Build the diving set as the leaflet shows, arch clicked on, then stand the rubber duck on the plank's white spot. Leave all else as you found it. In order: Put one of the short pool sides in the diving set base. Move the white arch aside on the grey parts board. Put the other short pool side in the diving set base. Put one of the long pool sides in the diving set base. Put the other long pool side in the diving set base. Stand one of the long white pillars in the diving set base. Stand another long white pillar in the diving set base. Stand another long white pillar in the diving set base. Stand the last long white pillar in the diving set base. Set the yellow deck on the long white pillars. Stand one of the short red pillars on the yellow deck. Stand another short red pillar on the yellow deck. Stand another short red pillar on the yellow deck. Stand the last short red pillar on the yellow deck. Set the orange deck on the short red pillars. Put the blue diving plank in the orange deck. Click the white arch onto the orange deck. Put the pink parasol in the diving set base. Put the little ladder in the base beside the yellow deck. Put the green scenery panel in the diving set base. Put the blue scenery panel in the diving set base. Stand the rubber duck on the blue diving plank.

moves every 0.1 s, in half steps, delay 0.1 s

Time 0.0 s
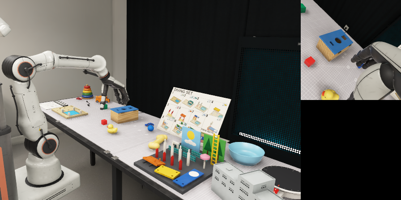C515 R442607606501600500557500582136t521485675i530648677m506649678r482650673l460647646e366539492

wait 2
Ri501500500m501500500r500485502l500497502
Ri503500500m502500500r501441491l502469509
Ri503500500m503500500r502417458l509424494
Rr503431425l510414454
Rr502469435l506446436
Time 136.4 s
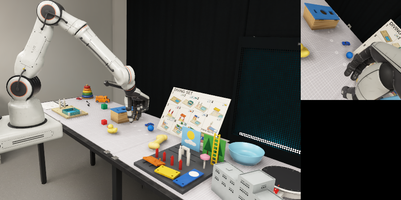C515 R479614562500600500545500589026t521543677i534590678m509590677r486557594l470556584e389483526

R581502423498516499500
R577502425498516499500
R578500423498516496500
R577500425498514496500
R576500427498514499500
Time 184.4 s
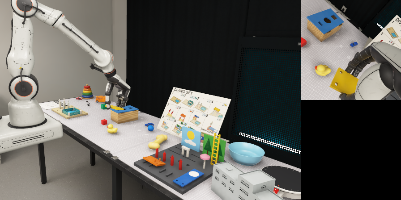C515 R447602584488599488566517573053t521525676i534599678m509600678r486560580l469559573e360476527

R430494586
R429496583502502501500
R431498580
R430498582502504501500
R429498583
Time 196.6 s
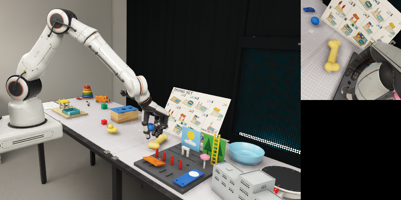C515 R503623525498600498573503568026t522543677i533589678m509590678r486557594l470556584e405493514

R519532472
R505530491499500497500
R497518501
hold
hold
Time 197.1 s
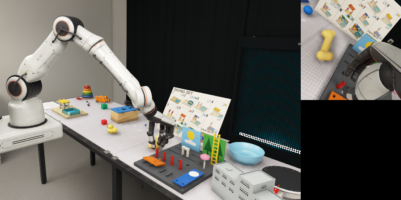C515 R509631517499600500573501568026t522543677i533589678m509590678r486557594l470556584e412499509

hold
hold
R496500502
R495500504
R495498504
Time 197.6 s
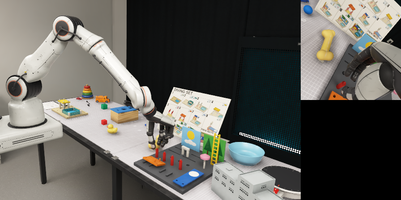C515 R508631518499600499573501568026t522543677i533589678m509590678r486557594l470556584e412499510

hold
hold
R498508499
R497518498
R497524498
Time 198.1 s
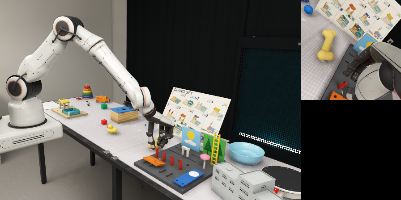C515 R508632518499600499573501568026t522543677i533589678m509590678r486557594l470556584e412499510

R497524501
R497524501
R497522501
R498514499
hold
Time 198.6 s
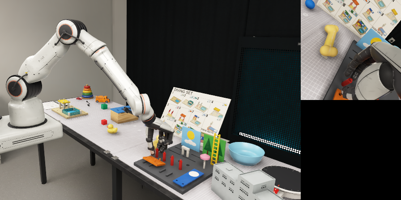C515 R508639518499600499573501568026t522543677i533589678m509590678r486557594l470556584e415502509

hold
Rt500503500i500499500m500498500
Rt500505500i500496500m500495500
Rt500505500
Rt500505500i500496500m500495500
Rt500505500i500496500m500495500
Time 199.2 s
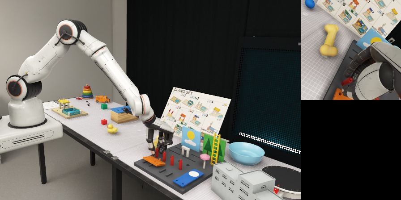C515 R508639517499600499573501568017t522548677i533586678m509586678r486557594l470556584e416503509

Rt500505500i500496500m500495500
Rt500505500i500496500m500495500
Rt499505500i500496500m500495500
Rt499500500i500496500m500495500
Rt500502499i500500499m500499499
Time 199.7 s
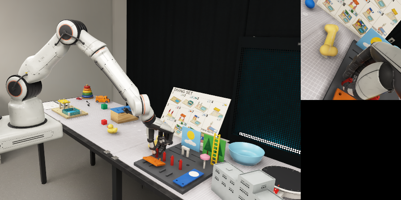C515 R508639517499600499573501568005t521553677i534581678m509579678r486557594l470556584e416503509

Rt501507497i499499499m500498498r500501497l500500498
Rm500499499r500500496l500500496
R497496501t500506498r500500496l501500496
R497486501i500497499r500500496l501501496
R497474501m500497499r500500496l501501496
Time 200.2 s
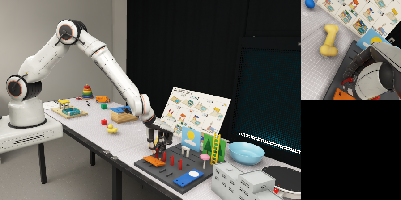C515 R508639518499600499573501568004t522555676i533582678m509579678r486557589l470556581e416503509

R497468501r500501496
R497470501r500501496l500501497
R499482502
hold
Rr499502498l500501499
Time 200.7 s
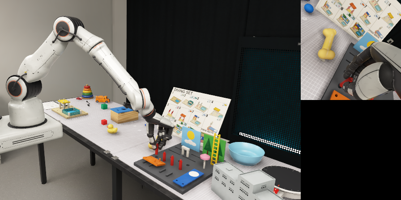C515 R508633518500600499573501568004t522555676i534581678m509579678r486558584l470558576e413499509

hold
R497494501
R497480501
R496460502
R488436512500498500500
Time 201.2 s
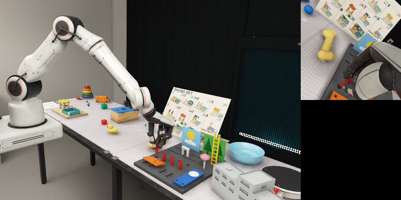C515 R508630518500600499573501568004t522555676i534581678m509579678r486559582l469559575e412499510

R478424529500496500500
R460442555499490502500
R444472578501486503500
R437490590502484501500
R436494592502482501500
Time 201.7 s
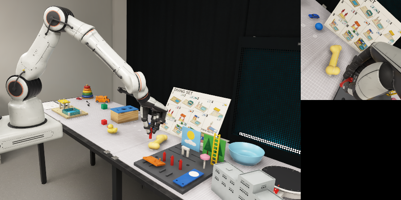C515 R498617531500600499568501573004t522555676i534581678m509579678r486559582l469559575e401490515

R433494593501482503500
R433494593502484501500
R434494591502484501500
R431496592503482502500
R433496588503482502500
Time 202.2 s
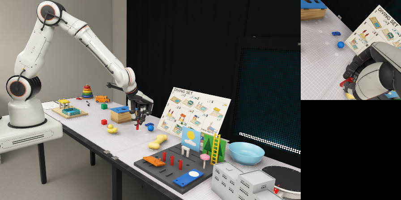C515 R481616557500600499555501583004t522555676i534581678m509579678r486559582l469559575e391484524

R432494587503484502500
R432494587502484501500
R432494587502484501500
R430494586503484502500t500504499m499497498
R425494586503482502500
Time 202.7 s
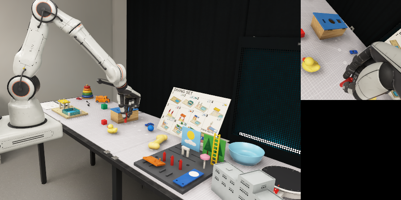C515 R463614581500600499542501591004t522555676i534581678m509579678r486559582l469559575e381480530

R428494585504482500500
R428494585504484500500
R426494584503484502500
R425494583503482502500
R425494583504482500500
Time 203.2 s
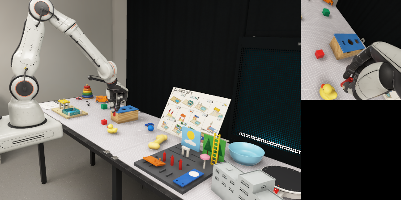C515 R443613604499600500527500596003t522555676i534581677m508578677r486559582l469559575e374479534

R425492583503484502500
R425492583503484502500
R426494581504482500500
R426494581504482500500
R427492580503484502500
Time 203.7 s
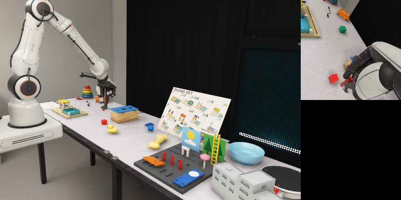C515 R423612627500600501510499599003t522555676i534581677m508578677r485559582l469559575e371478539

R425492579503484502500
R424492580503482502500
R422492579503482502500
R422494579504484500500
R422492579504484500500
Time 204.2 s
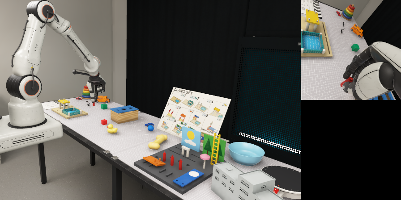C515 R402611649499600502494498600003t522555676i534581677m508578677r485559582l469559575e369480548

R422492577504482500500
R424492576503482502500
R423492575503484502500
R419492577503484502500
R420492576504484500500
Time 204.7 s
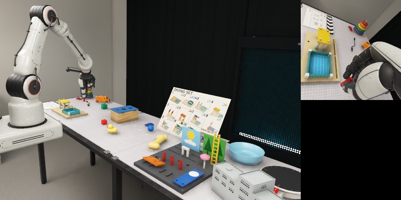C515 R381610671499600502478498598003t522555676i534581677m508578677r485559582l469559575e366484559

R420492576504482500500
R419492573504482500500
R417492572503484502500
R416492571503484502500
R417492569504484500500
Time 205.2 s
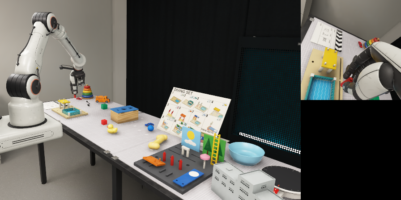C515 R359608692499600503463497593003t522555676i534581677m508578677r485559582l469559575e362491573

R417492569504482500500
R416492571504482500500
R418494567503484502500
R431502557503488502500
R448512544504490500500
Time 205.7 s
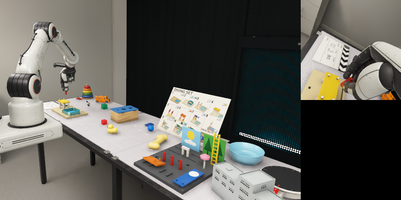C515 R336607711499600503448497585003t522555676i534581677m508578677r485559582l469559575e355502587

R471522525
R489528510503498502500
R500520500t499504499i499497499
hold
hold
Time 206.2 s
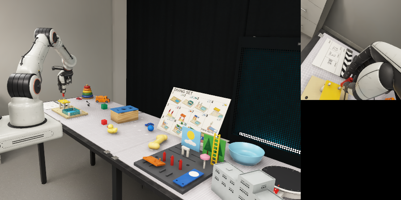C515 R330613716499600504445496583003t522554676i534580677m508578677r485559582l469559575e353509593

R501496498502500501500
hold
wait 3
R500498496
R503498495
hold
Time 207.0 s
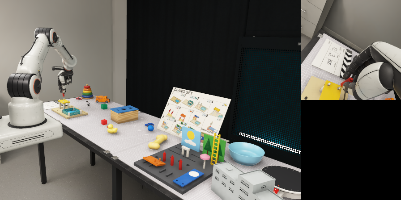C515 R331613716498600505445495583003t522554676i533580677m508578677r485559582l469559575e353509593

hold
hold
R501504498497500501500t499504499m500499500
R502510501493502500500
R502512501491502499500
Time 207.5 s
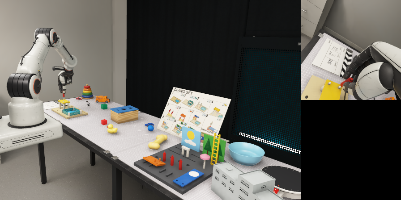C515 R331614716498600504445496584004t522554676i533580677m508578678r485559582l469559575e354509593

R501512498493502500500
R501508498
R501504498
R501500498
R499502497
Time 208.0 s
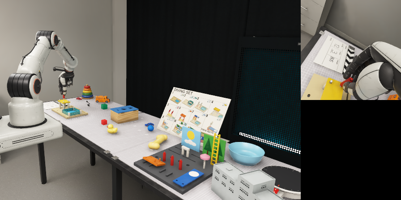C515 R331617716498600499446499584004t521554676i533580677m508579678r485559582l469559575e354513596

R499504497
R499506497
hold
hold
hold
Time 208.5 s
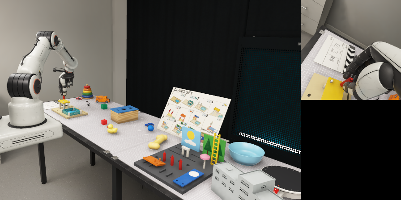C515 R331618716498600499446499584004t521554676i533580677m508579678r485559582l469559575e354514596

R499504497502500497500
R499508495504500493500t500503499
Rt500501500i500499500m500499500
R499498497t500499500i500501500m500501500
R501500498t500499500i500502500m500502500
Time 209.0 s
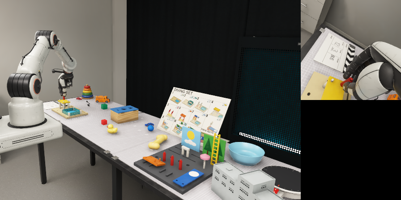C515 R331619716501600501446500584004t521554677i534581678m508579678r485559582l469559575e353513596

Rt500498500i500502500m500503500
Rt500497500i500503500m500503500
Rt500494500i500506500m500506500r500499502l500499502
Rt500491500i500508500m500509500r500497504l500500503
Ri500505500r501496505l501498507
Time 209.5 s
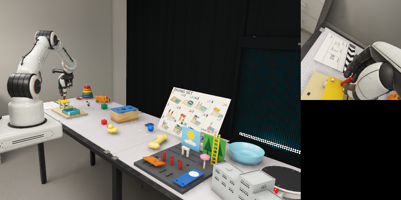C515 R331620716501600501446500584015t521549677i534586677m508584678r486559584l469558576e353513596

Rr501497505
Rr500500503l501498504
Rr500500503l500500502
Rl500500502
Rr500500502
Ri500500501r500501502l501499501
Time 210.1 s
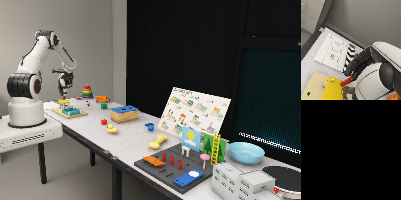C515 R331620716501600501446500584026t521543677i534590678m508590678r486555591l469556584e353513596

R499494497
R499478497r500501502
R502458497
R504430493
R512414484500502500500
R533420461500508500500
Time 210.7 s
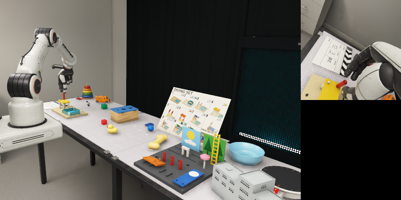C515 R332609716501600502447499584026t521543677i534590678m508590678r486557594l470555584e353509593

R555448435500514500500
R571478421499520502500
R575500417497522501500
R575512414497522498500
R575510414498520499500
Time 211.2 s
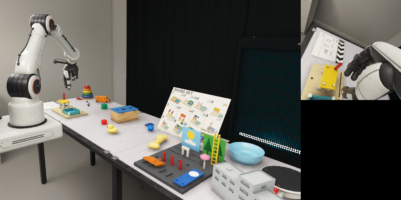C515 R348600698500600502461498592026t521543677i534590678m508590678r486557594l470555584e357493577

R577510411498522499500
R577512413496522500500
R574512416496522500500
R575510414497522498500
R577510413497524498500
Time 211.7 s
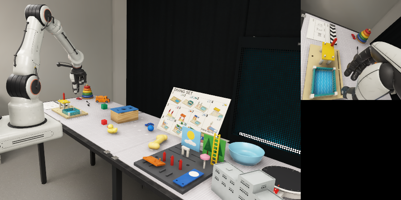C515 R369603674500600502481498598026t521543677i534590678m508590678r486557594l470555584e361483559

R576512415498524499500
R576514415498524499500
R575512414497524498500
R576512415497524498500
R577512413497524498500
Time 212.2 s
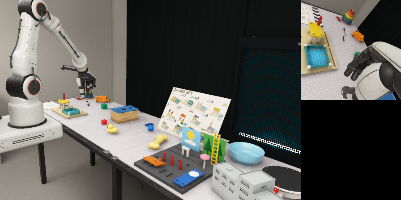C515 R389606652500600502505498600026t521543677i534590678m508590678r486557594l470555584e361478544

R577514413497524498500
R578514412498526499500
R578514412498526499500
R576514415497526498500
R578516416497526498500
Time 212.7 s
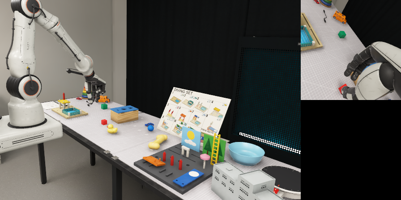C515 R409608628500600502528498596026t521543677i534590678m508590678r486557594l470555584e360476533

R579516414496526500500
R577514413496526500500
R576514415497526498500
R576514415497526498500
R576514415497526498500
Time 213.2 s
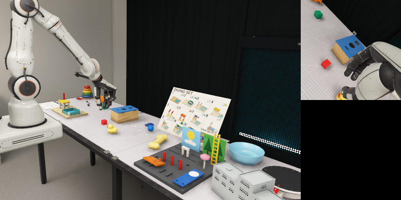C515 R430611606500600501551499586026t521543677i534590678m508590678r486557594l470555584e359476528

R576514415497526498500
R577514413497526498500
R577512413497526498500
R577512413497526498500
R576512415497526498500
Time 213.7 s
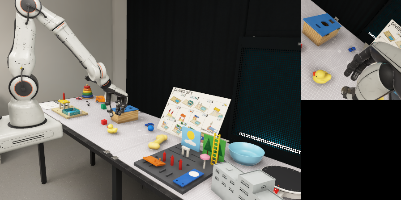C515 R450615582499600501570500571026t521543677i534590678m508590678r486557594l470555584e364476528

R576512415497526498500
R579510414497526498500
R575510417497524498500
R576510415497524498500
R576510415497526498500
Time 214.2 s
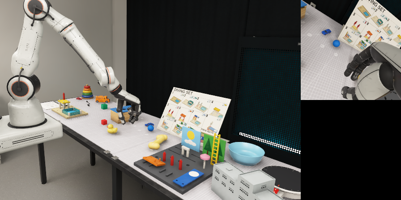C515 R471618560499600500585500553026t521543677i534590678m508590678r486557594l470555584e375478527

R576508415498526499500
R577508413498524499500
R577508413497522498500
R577508413497524498500
R576508415497524498500
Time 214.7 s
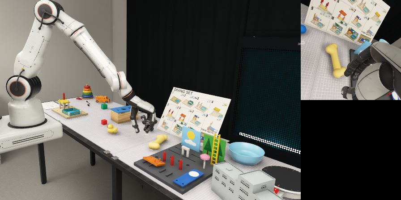C515 R491621537499600500594501533026t521543677i534590678m508590678r486557594l470555584e388482523

R576508415497522498500
R576508415497522498500
R573508420498520496500
R562514432498518496500
R549522445498514499500
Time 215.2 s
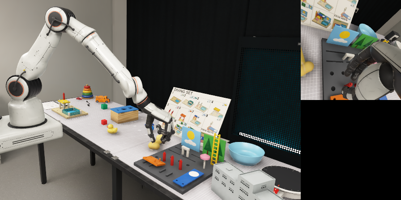C515 R511624514499600500599501513026t521543677i534590678m508590678r486557594l470555584e402490517

R528528473498508499500
R512530491498504496500
R502518501
R499504502
hold
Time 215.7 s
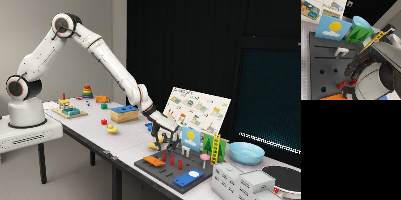C515 R516630509499600499600501508026t521543677i534590678m508590678r486557594l470555584e409496514

hold
hold
hold
R496498502
hold
R496498502
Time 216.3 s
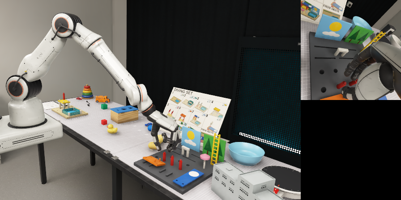C515 R516630509499600499600501508026t521543677i534590678m508590678r486557594l470555584e409496514

hold
hold
hold
R498508499
R498518499
R500524500
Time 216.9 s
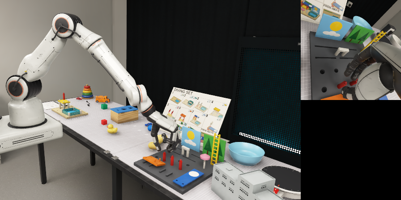C515 R516632509499600499600501508026t521543677i534590678m508590678r486557594l470555584e410496514

R500524500
R500526500
R500522500
R500512500
hold
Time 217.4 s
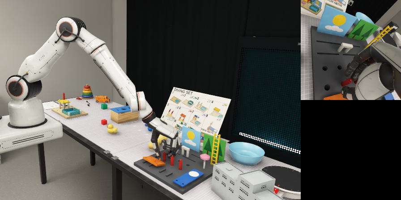C515 R516639509499600499600501508026t521543677i534590678m508590678r486557594l470555584e414500513

hold
R497496501t500503500i500496500m501497500
Rt500505500i500494500m501495500
Rt500505500i500493500m500495500
Rt500505500i500493499m500495500
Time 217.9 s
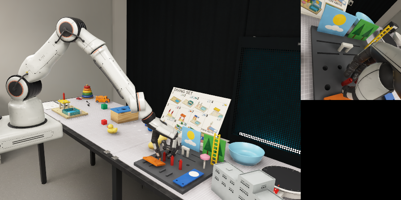C515 R516639509499600499600501508018t521546677i534585679m509587678r486557594l470555584e414500513

Rt500504500i500493499m500495500
Rt500504500i500494500m500495500
Rt500504500i500496500m500495500
Rt500505500i500495500m500495500
Rt500501499i500499499m500499499
